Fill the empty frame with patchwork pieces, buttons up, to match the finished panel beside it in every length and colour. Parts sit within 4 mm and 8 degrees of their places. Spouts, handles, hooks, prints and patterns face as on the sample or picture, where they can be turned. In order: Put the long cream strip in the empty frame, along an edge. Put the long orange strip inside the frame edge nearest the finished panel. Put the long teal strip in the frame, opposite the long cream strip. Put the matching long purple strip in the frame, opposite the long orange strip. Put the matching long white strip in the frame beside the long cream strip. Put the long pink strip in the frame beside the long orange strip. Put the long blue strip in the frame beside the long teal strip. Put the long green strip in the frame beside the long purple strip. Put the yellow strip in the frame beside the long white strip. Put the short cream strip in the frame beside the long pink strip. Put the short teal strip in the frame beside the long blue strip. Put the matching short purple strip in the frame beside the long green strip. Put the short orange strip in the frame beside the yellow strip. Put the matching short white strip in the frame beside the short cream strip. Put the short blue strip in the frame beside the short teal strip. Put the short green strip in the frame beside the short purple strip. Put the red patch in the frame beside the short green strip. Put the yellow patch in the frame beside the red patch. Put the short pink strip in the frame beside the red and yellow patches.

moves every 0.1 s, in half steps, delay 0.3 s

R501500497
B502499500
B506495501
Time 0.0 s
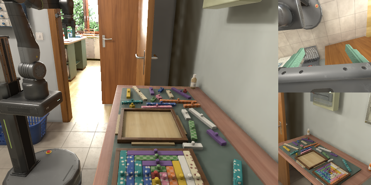C521 R369533597500600500512500599110e327470515

B512489503
B518483505
R504498495 B524478506
B530473507
B535469508
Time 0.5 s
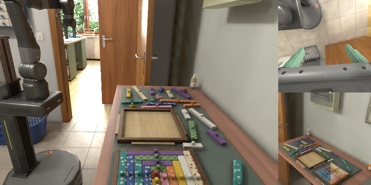C521 R371533594500600500511500599110e329470513

B539466509
B542463509
B546460510
B549457511
B550455512
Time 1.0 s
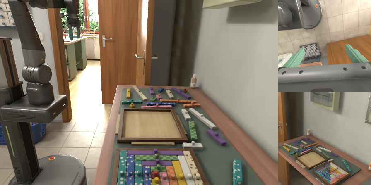C521 R386533578500600500508500600110e345470496

B551454512
B552454512
B552455512
B551456512
B549457511
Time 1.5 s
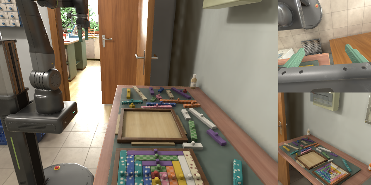C521 R409533553500600500503500600110e371470471

B547459511
B543461510
B539465509
B535469508
B531473507
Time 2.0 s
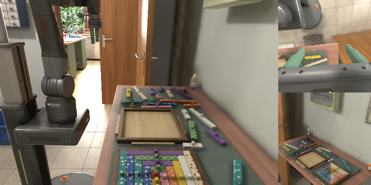C521 R433533531500600500499500600110e398470446

B526477506
B520482505
B513488503
B507493502
hold
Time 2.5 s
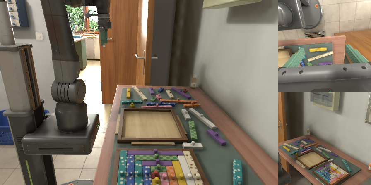C521 R448533517500600500496500600110e418470430

hold
hold
hold
hold
R514510496500496500460
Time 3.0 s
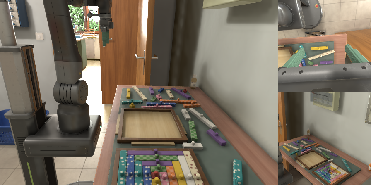C521 R450533515500600500496500600110e422470427

R527522495500494500460
R545538493500492500460
R560550491500488500500
R571558489500488500460
R573562488502488499460
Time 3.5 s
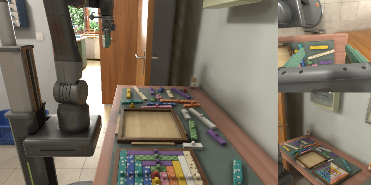C521 R454536514500600500493500600104e421470428

R575562489502488499473
R575562489499488498500
R575564489499488498500
R573562488501488497500
R568556489502488499500
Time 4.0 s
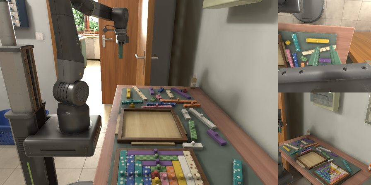C521 R474553512499600500481500598026e423470437

R558548491500488500500
R540534492499492498500
R523518495501494497500
R510508496
hold
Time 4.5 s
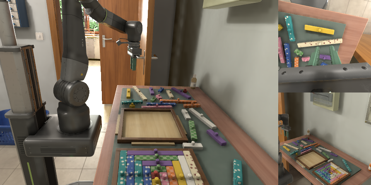C521 R492569509499600500470500595026e431471450

hold
hold
R499498498
hold
R499496498
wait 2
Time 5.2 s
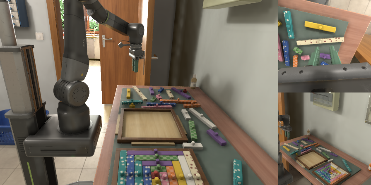C521 R494570509500600500468500595026e433471451

hold
R504514495
R509532492
R517552490
R522566486
R524570485
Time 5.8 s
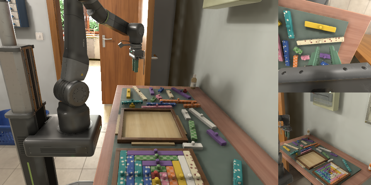C521 R494571508500600500468500595026e434471452

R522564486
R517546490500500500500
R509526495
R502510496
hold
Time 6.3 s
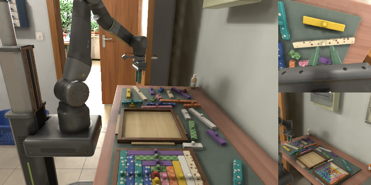C521 R500588506500600500468500595026e442474460

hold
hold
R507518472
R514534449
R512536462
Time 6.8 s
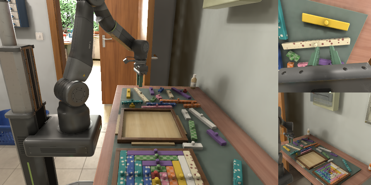C521 R501592505500600500468500595026e444475462

R503530486
R499522498
R498516501
R499508498
hold
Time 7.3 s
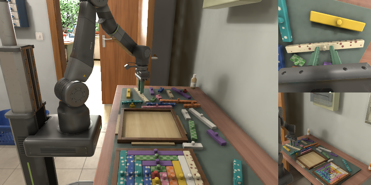C521 R503599498500600500468500595026e448476463

R499500498500500500483
hold
hold
hold
hold
hold
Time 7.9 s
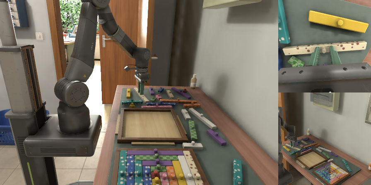C521 R503602498500600500468500595026e449476464

R499500498500500500497
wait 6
R499492498
R499482498
R499470498
R500462496
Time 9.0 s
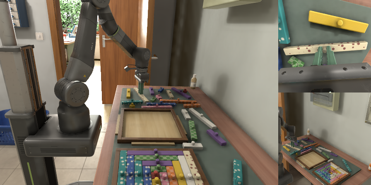C521 R503602498500600500468500595010e449476464

R506464482500502500500
R512470467500506500500
R522476444497508499500
R529482426497508499500
R534490414500508500500
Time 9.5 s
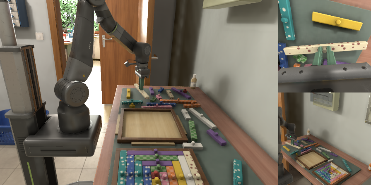C521 R504594497500600500469500595010e445474459

R537494407500508500500
R537498407497508499500
R537500407497508499500
R537500407497508499500
R537500407497508499500
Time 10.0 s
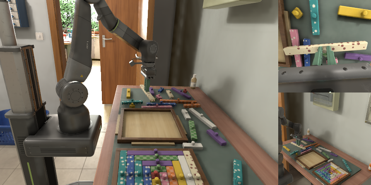C521 R512590477500600500476500597010e445473452

R537500407497508499500
R537500407497508499500
R535500408497508499500
R537500407497508499500
R537500407497508499500
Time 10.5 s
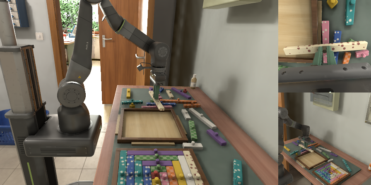C521 R523590451500600498484502599010e451474446

R536502410497508499500
R532506419499508498500
R526508432499508498500
R517510452497506499500
R510510470497504499500
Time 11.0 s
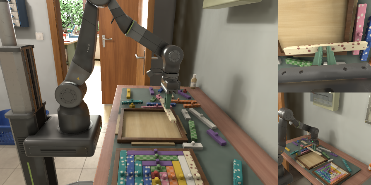C521 R533590426500600497492503600010e460476439

R504506488
hold
hold
hold
R497498499
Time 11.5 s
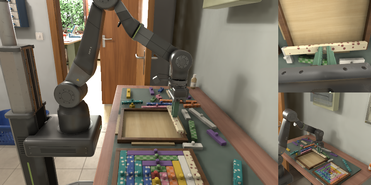C521 R538593414500600496497504600010e466479435

hold
R497496502
hold
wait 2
R497512502
R496522505
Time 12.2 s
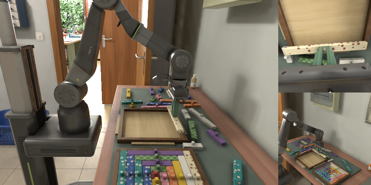C521 R538592414500600496496504600010e466479435

R496522505
R498516504
R498510504
R499506506
R499504506503500501500
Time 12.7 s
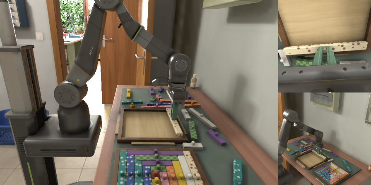C521 R538597415500600496496504600010e468479436

R498506501504500500500
R499506498506500499500
R502506499
R503506498
R502504499500500500516
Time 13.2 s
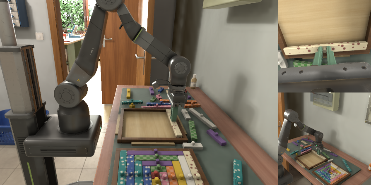C521 R538599415500600498496502600010e470480436

R500502500
R500502500500500500500
hold
hold
hold
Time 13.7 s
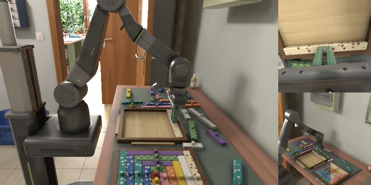C521 R538600415500600500496500600010e471481435

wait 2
R497486502
R498470504500502500500
R499456510500510500500
R504454518500520500500
R507460531500528500500
